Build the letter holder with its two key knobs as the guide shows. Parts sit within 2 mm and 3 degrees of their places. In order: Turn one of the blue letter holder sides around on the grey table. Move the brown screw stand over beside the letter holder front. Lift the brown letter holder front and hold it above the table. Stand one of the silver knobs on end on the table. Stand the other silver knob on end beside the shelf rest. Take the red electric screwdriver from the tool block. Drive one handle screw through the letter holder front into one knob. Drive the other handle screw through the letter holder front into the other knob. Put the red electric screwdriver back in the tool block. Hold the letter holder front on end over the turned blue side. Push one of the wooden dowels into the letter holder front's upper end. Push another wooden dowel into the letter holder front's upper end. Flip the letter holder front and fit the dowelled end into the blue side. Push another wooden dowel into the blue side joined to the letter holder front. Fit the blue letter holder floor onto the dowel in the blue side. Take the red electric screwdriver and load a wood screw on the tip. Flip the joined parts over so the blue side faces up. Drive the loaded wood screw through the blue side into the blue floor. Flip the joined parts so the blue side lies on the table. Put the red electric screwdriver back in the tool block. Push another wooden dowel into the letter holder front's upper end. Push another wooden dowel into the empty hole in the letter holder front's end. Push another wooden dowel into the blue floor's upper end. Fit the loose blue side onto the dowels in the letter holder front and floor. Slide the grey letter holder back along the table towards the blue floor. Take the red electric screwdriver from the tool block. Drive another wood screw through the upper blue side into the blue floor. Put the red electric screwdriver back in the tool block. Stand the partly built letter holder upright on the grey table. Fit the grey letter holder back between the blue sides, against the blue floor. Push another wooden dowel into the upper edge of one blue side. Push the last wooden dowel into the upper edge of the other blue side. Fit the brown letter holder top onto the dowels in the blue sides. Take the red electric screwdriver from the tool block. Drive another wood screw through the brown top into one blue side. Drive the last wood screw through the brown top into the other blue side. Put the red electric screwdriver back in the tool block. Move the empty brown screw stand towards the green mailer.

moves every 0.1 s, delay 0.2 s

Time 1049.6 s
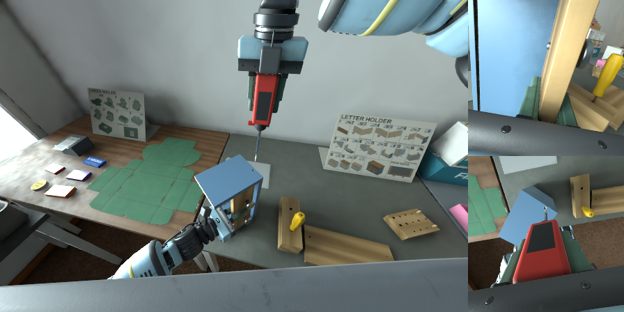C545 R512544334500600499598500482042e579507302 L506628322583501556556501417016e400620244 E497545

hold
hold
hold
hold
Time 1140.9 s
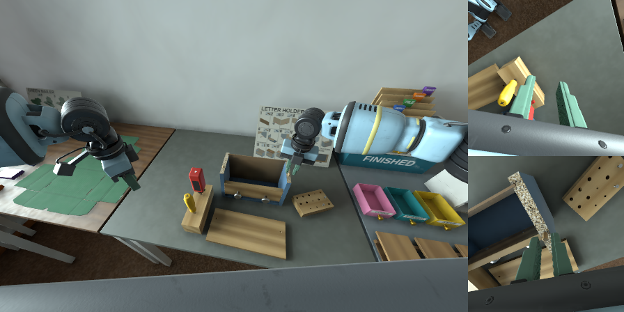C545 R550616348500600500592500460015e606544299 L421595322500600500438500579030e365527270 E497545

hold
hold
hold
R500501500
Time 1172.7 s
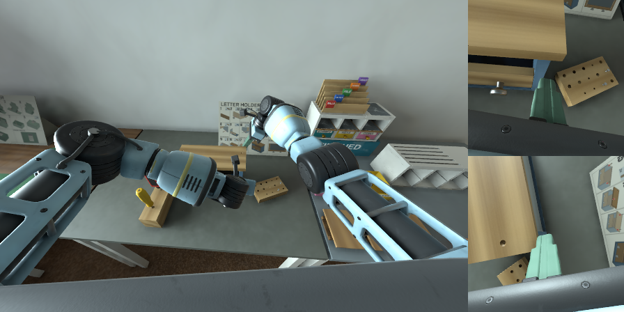C545 R508618388458591504508500600000e546566311 L503628349516571569597500477000e427551307 E497545

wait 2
L499500501
L499500503
L499500505
L499500505
L499500505
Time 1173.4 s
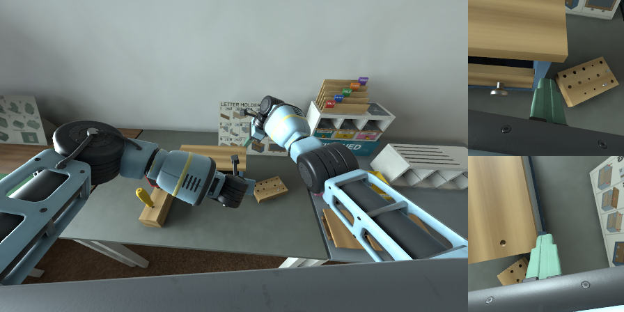C545 R508618388458591504508500600000e546566311 L503628350516571569597500477000e427551307 E497545

L499500504
L499500503
L499500503
hold
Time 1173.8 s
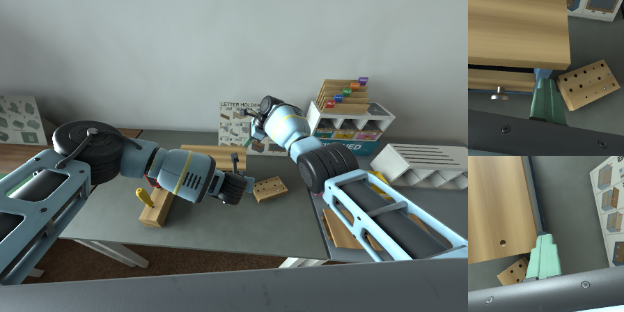C545 R508618388458591504508500600000e546566311 L502628352516571569597500477000e427551307 E497545

L500500502
L500500502
hold
L500500502
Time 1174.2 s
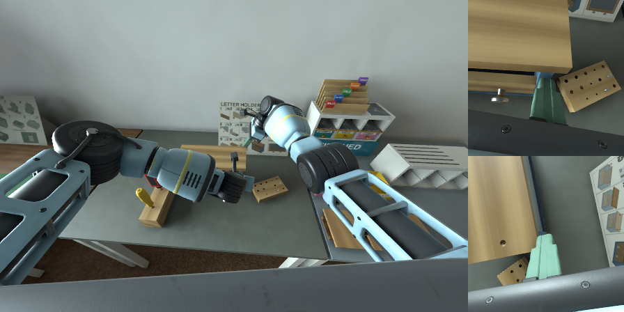C545 R508618388458591504508500600000e546566311 L502628353516571569597500477000e427551307 E497545

hold
L500499503
L500499504
hold
L500500504
hold
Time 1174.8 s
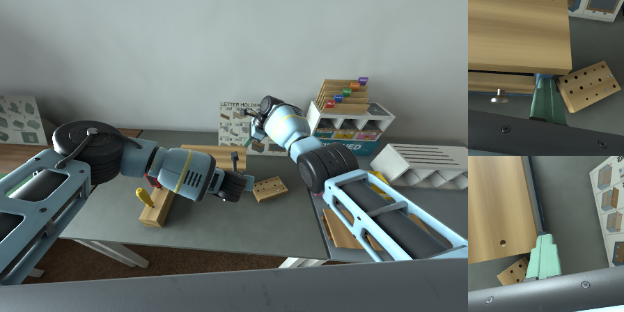C545 R508618388458591504508500600000e546566311 L502628353516571568597500477000e427551308 E497545

L500500503
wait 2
R500493501 L498495491
R500487501 L494489481499499500500
R500483497500502498500 L484480482492496500500
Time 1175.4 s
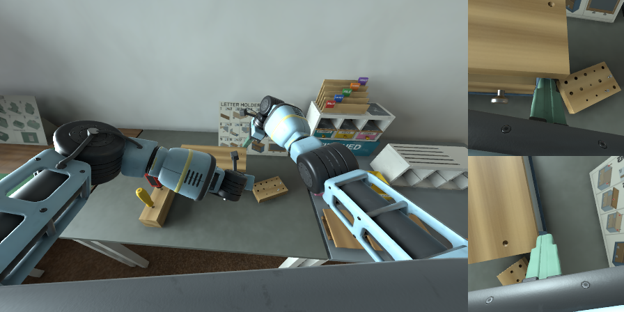C545 R508618388458591504508500600000e546565311 L502627354516571569597500477000e426550307 E497545

R500487492499504496500 L473473491486493500500
R499494488498505493500 L466469501483491501500
R497498484498506492500 L462469507481490501500
R497500481498507491500 L458474512481490500500
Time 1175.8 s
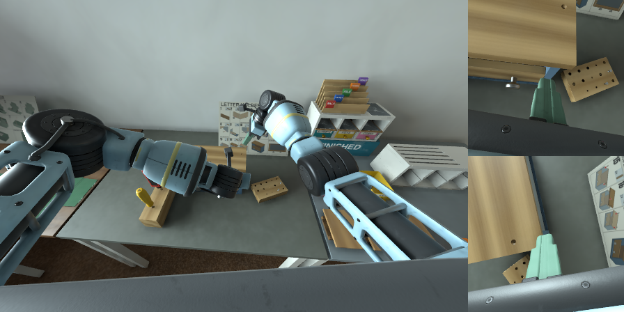C545 R508612386462592504512500599000e547571310 L494618348512580559599497485000e417540306 E497545

R498500481498507491500 L456480515482491500500
R497500482497506491500 L454490518484492500500
R497501482497506491500 L454496520485493500500
R497500481497507491500 L453501520486493501500
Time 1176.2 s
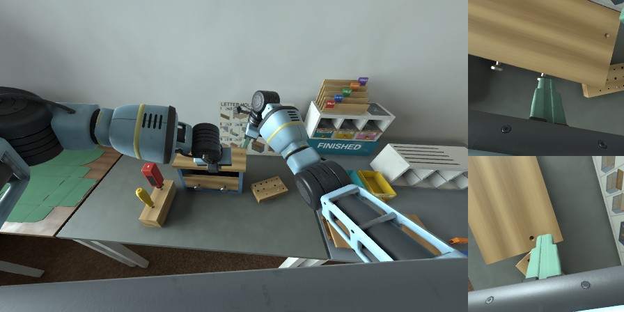C545 R507612378475597505522501598000e546579306 L476608353505593537600495499000e405534303 E497545

R497500480497507491500 L453501521487493501500
R497499481498507491500 L453502521488493501500
R497500482498506492500 L454503521488493501500
R497502484498506493500 L457504520488494501500
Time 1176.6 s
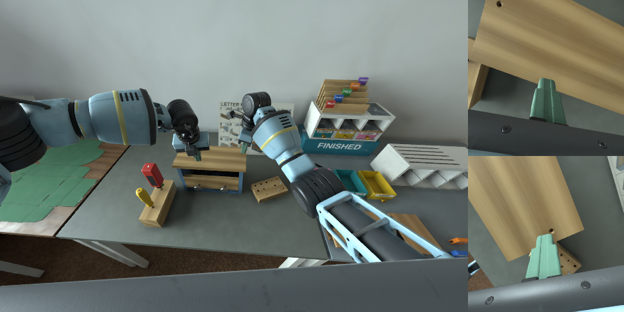C545 R505612371487599503531501595000e545582304 L458608361502598519599496509000e400536301 E497545

R498506487498505493500e499503498 L463508517489495500500
R499510492498503496500e502502499 L477514510494497500500
R500512497 L492519504
R501511499 L499516501
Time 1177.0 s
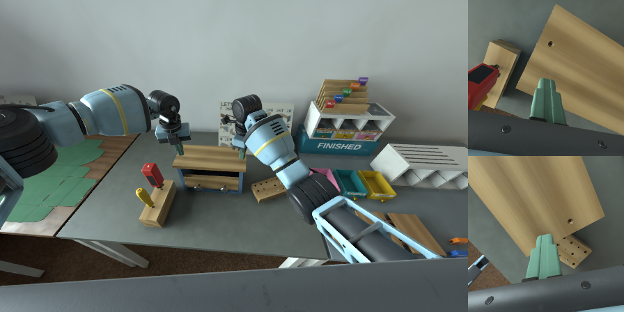C545 R504613364500600501540499592000e544585303 L438611370501600500598499519000e403542302 E497545

R501509500 L500511500
R500508501 L500508500
R499508500 L500508500
R499511500 L500510500
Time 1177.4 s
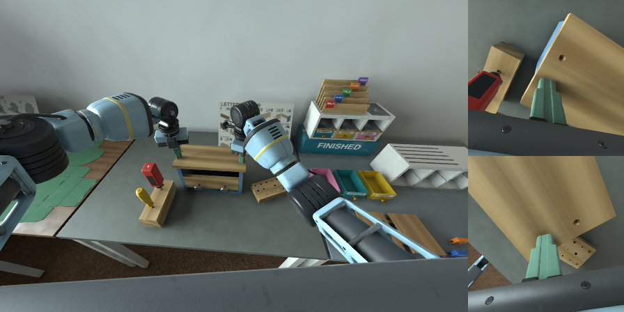C545 R504617363500600500540500592000e544586302 L437616370501600500598499520000e403545303 E497545

R499513500 L500513500
R499514500 L500514500
R499516500 L500517500
R499517500
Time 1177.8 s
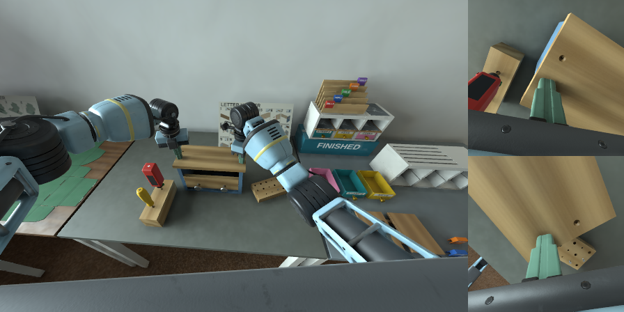C544 R504618364500600501540499592000e543586303 L437617371501600501598499520000e403546304 E497545

hold
hold
R499520501 L500521500
R499523501 L500524500
R499524501
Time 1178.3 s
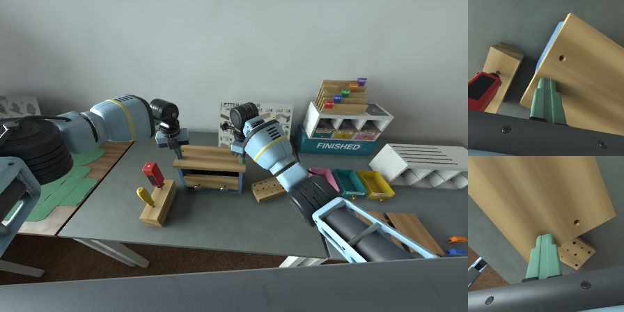C544 R504618365500600501540499592000e543586304 L437617372501600501598499520000e404546305 E497545

hold
hold
R499512500 L500511500
R499500500499500500500 L500497500
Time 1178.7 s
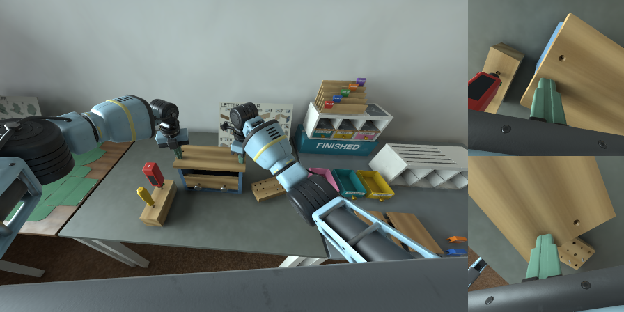C544 R504618366500600502540498592000e543586304 L437617372501600501598499520000e404547305 E497545

R498485499500501500500 L500479500e494482497
R495470497502504501519e509484508 L499460499502500500500
R485465489502512501500e513474511 L495451494502498500500
R477477481500521501538e508477509 L491461486500495500500
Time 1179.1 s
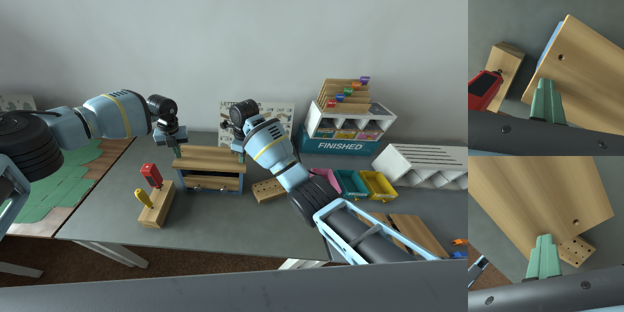C545 R504613361501600500541499591000e544586301 L437611369500600500598500520000e403543301 E497545

R470487478499527501500e499484506 L481472477499492499500
R467490477499529500500e493487503 L473478470500489499500
R466492475499529500500e488490501 L469485464499487500500
R467493474499530501500e485492500 L469488461499487500500
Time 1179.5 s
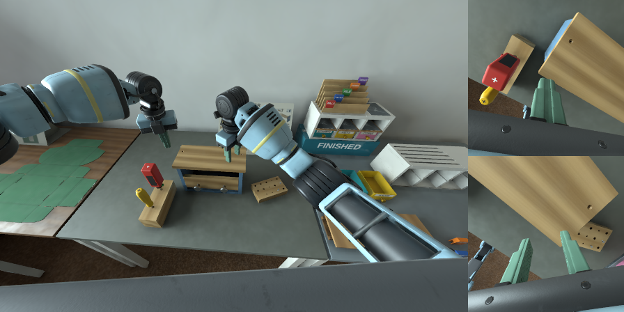C545 R493603355501600502568498573040e546577307 L431594363501600502596499528000e394532297 E497545

R468496475499530501500e483495498 L468492461499486500500
R467498476499530501516e481496497 L467495461498486500500
R467499476498530501500e482493498 L467499460498486500500
R469500478499529501521e485489499 L467501460499486500500
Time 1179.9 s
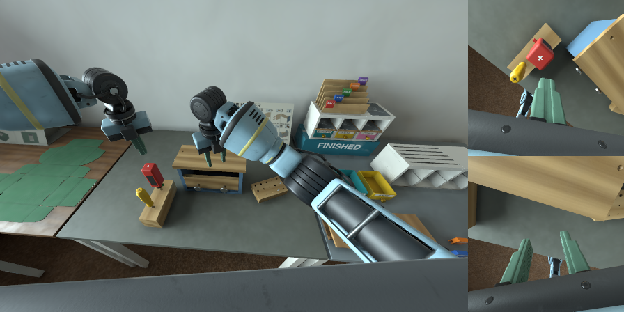C545 R479600345501600502593498537040e540573307 L417588346500600502588499547000e376527284 E497545

R474500481499524501500e488490499 L467501461499486500500
R481501485499518501500e490493499 L469502462499486500500
R490502492499510500500e495497499 L474503468499489500500
L480502477499492500500
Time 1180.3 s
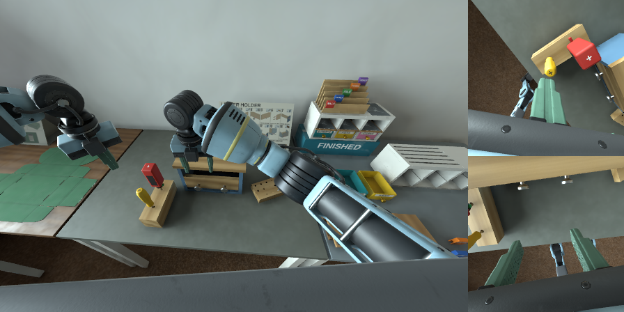C545 R466599336500600501600500499066e533569307 L403588329500600501576499565000e362528267 E497545

L489502487498495500500
hold
hold
hold
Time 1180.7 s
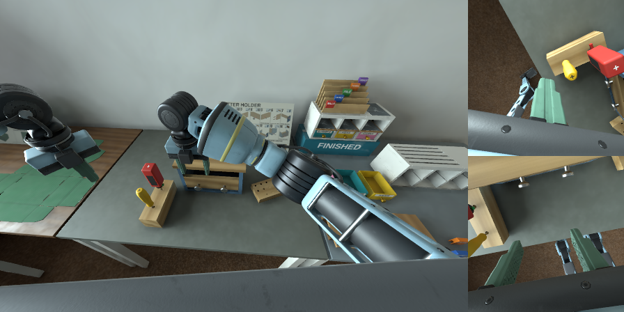C545 R465599335501600500600500493066e531568307 L396588320500600500569500573000e355532255 E497545

hold
hold
R500502500
R500503500
hold
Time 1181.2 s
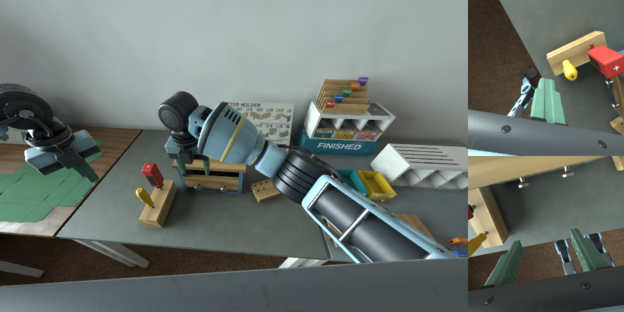C545 R465599335500600500600500493066e531568306 L396588321500600500569500573000e355532255 E497545

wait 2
B501501500
B502506501
B505512501
R498501500500500500500 B508517502
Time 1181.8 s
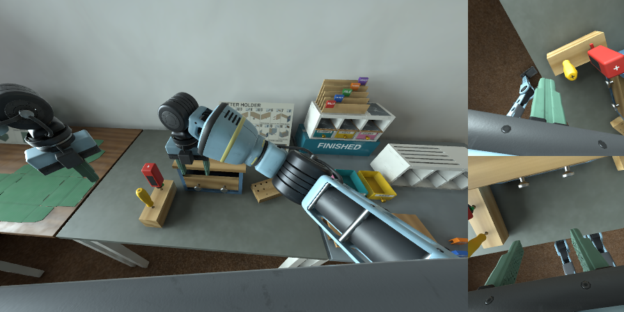C545 R465599335500600500600500493066e531568307 L396588321500600500569500573000e354532255 E497545

B510522502
B512527503
B513531503
B514534503
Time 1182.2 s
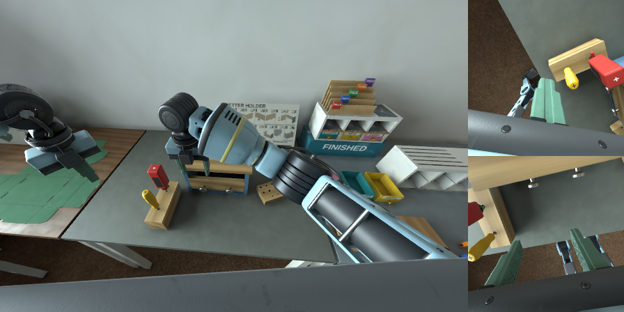C545 R465599335500600500600500493066e532569306 L396588321500600500569500573000e355532255 E497545

B515535504
B516536504
B515535504
B514533503
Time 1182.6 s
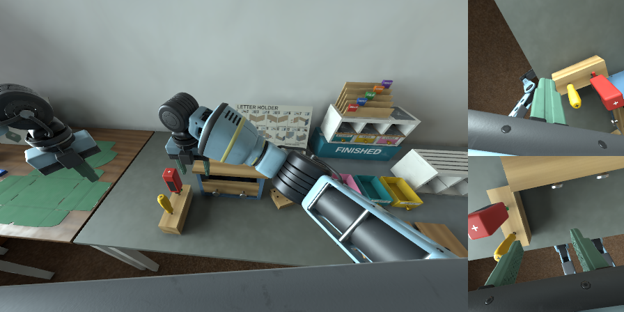C545 R465600335500600500600500493066e530569307 L396588321500600500569500573000e353532256 E497545

B513530503
B512527503
B510523502
B508518502
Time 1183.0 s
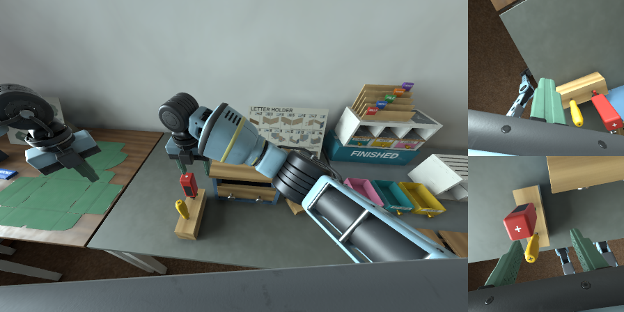C545 R465600335500600500600500493066e532569306 L396588321500600500569500573000e356532255 E497545

R501500500 B505512501
B503506501
hold
hold
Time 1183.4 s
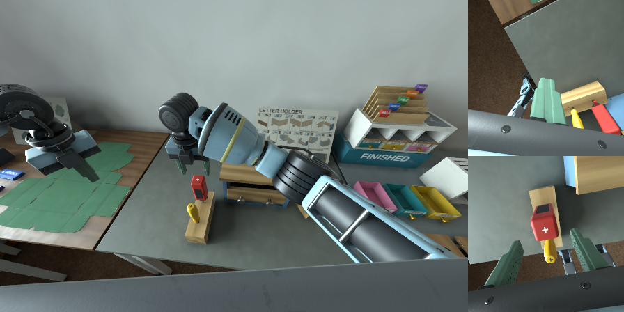C545 R465600335500600500600500493066e532568306 L396588321500600500569500573000e356532255 E497545

hold
hold
hold
hold
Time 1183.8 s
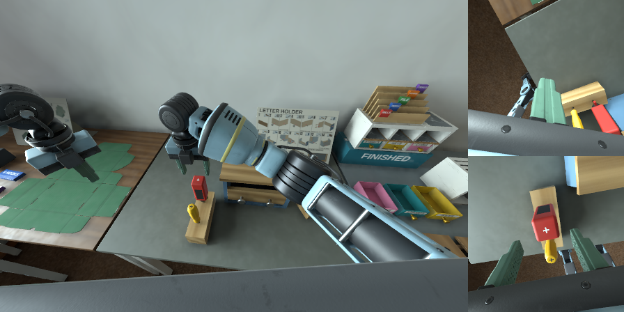C545 R465600335500600500600500493066e531568306 L396588321500600500569500573000e355532255 E497545

hold
R500513500500500500494e505500502
R500527501e510500503
R501536502e510505502
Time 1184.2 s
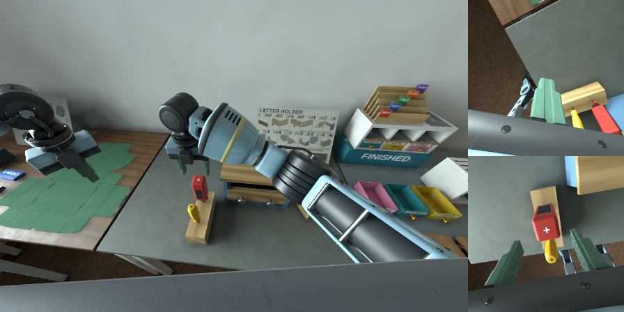C545 R465600335500600500600500493066e532568306 L396588321500600500569500573000e355532255 E497545

R501540501500499501500e507512498
R500542500
R500539500
R500532500
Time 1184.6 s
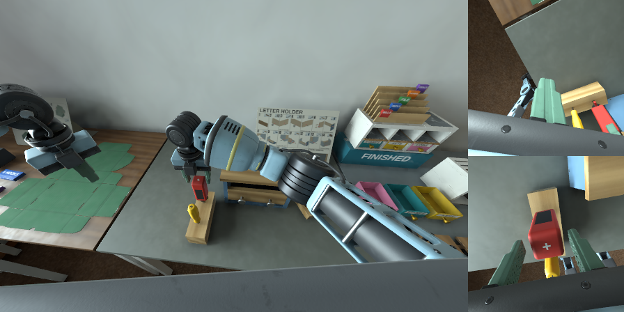C545 R465614335500600500600500494060e535571307 L396588320500600500569500573000e355532255 E497545

R500522500
R500511500
hold
hold
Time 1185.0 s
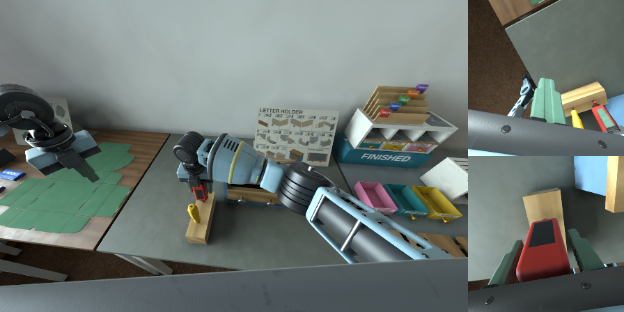C545 R465628335500600500600500494060e535577304 L396588321500600500569500573000e355532255 E497545

hold
hold
hold
R500499500
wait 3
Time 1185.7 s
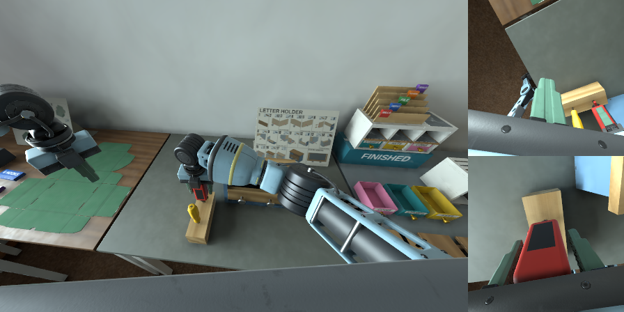C545 R465629335500600500600500494060e535578304 L396588321500600500569500573000e355532255 E497545

R500500500500500500460
R500500500500500500460
R500500500500500500460
R500500500500500500460
R500500500500500500490
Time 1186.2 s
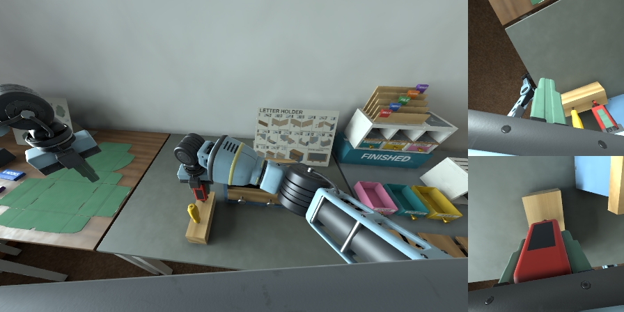C545 R465629335500600500600500494042e535578304 L396588321500600500569500573000e355532255 E497545

R500500500500500500490
R500500500500500500490
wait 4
R500487500
R500473500
R500464501
R501462500
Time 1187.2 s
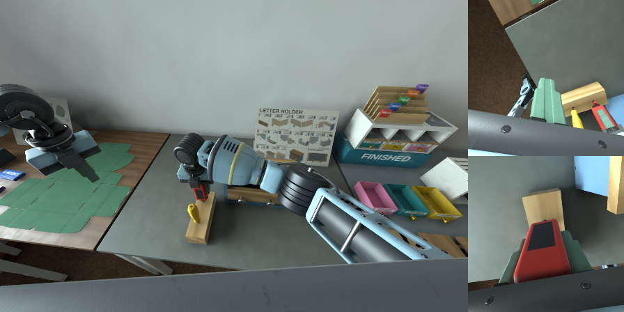C545 R465625335500600500600500494042e535576305 L396588321500600500569500573000e355532255 E497545

R507464495500498500500e509482509
R515470490500497500500e522480512
R530484482500495500500e538484513
R542496475500493500500e552489510
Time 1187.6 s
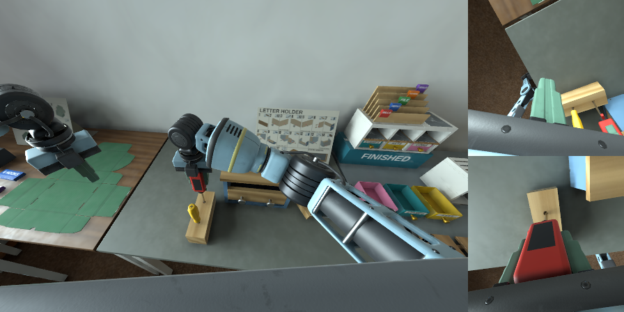C545 R466611334499600500600501496042e537570307 L396588321500600500569500573000e356532255 E497545

R550502475499492500500e556493506
R552503480499491500500e555498501
R554503487499491499500e554503496
R555503491499491499500e553503492
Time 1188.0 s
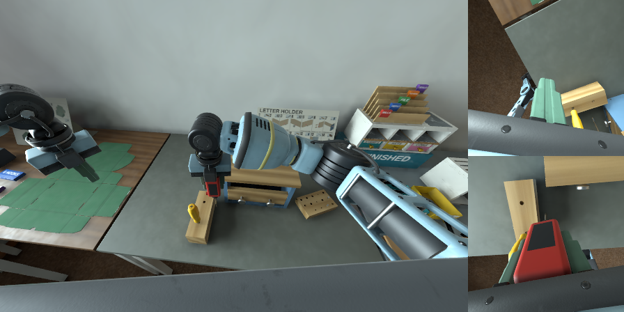C545 R482608325499600501600501505042e557565312 L396588321500600500569500573000e355532255 E497545

R555502494500491500500e554501488
R556503495500491500500e553500484
R556503496499491499500e552498480
R555503496499491499500e550496476
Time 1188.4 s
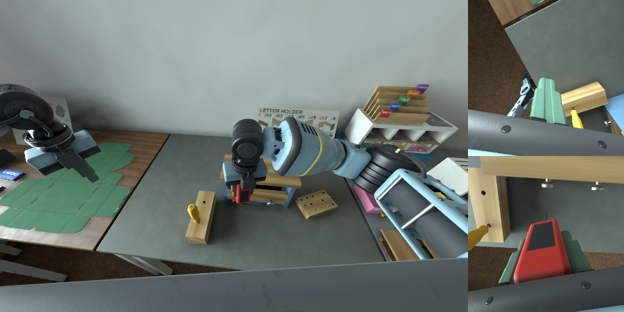C545 R505609320499600501598501518042e581566308 L396588320500600500569500573000e355532255 E497545

R554502497500491500500e549495473
R555503497500492500500e548494470
R556503498500492499500e545493467
R555501499500491499500e541490465
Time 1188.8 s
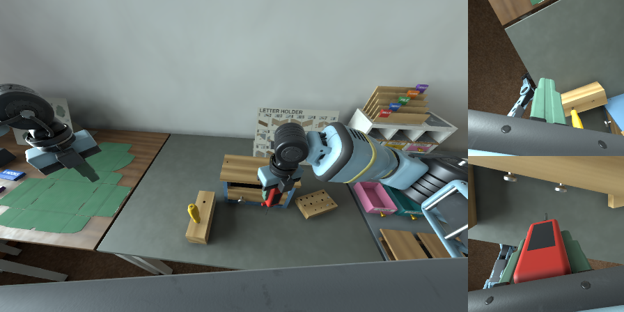C545 R529610319499600500595501532042e603565298 L396588321500600500569500573000e355532255 E497545

R554501500500491500500e538489462
R555502500500492500500e534489461
R555502502500492499500e530491461
R554502505500492499500
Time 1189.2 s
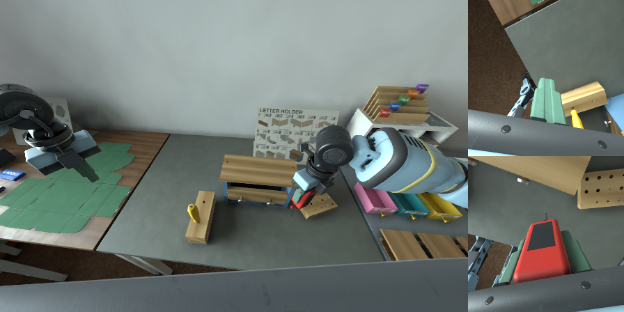C545 R553611318499600500590500544042e621561282 L396588321500600500569500573000e355532255 E497545

R552502512500492500500
R550502520500492500500
R546501528500492499500
R541502532500492499500
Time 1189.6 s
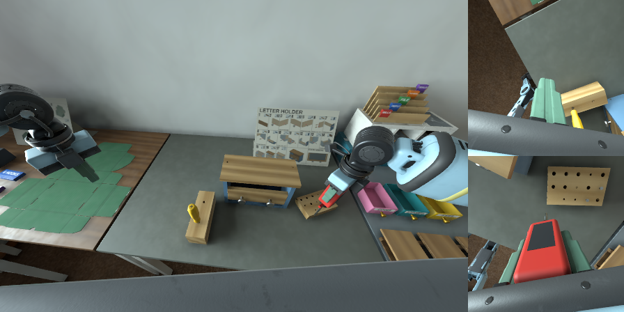C545 R577613320499600500584501554042e632557267 L396588321500600500569500573000e355532255 E497545

R530506527501494499500
R519510518501497499500
R508507508
R502502502500499500500
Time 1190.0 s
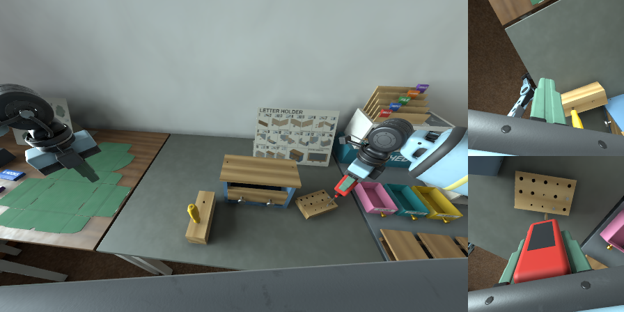C545 R595614332500600500578500563042e632557266 L396588321500600500569500573000e355532255 E497545

hold
hold
R500504501
R500509501
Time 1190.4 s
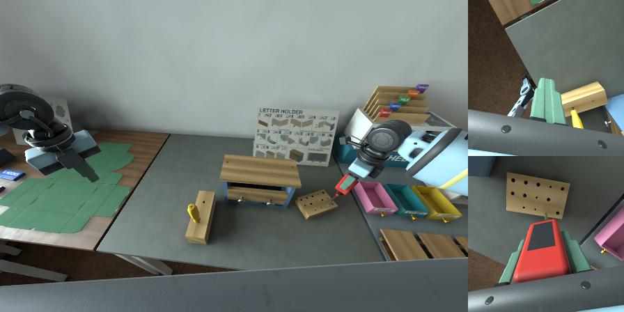C545 R597617334500600500577500564042e632557266 L396588321500600500569500573000e355532255 E497545

R500509500
R500506500
R500505500
R499506500
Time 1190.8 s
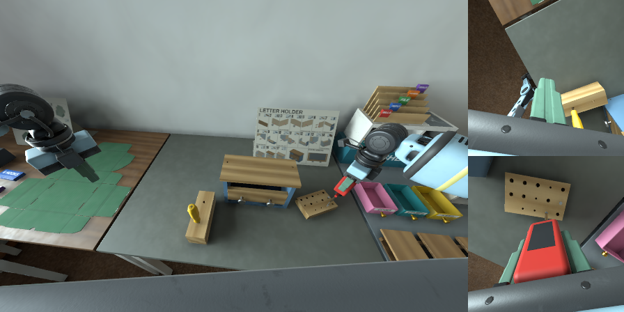C545 R597620334500600500577500564042e632558267 L396588321500600500569500573000e355532255 E497545

hold
hold
hold
hold
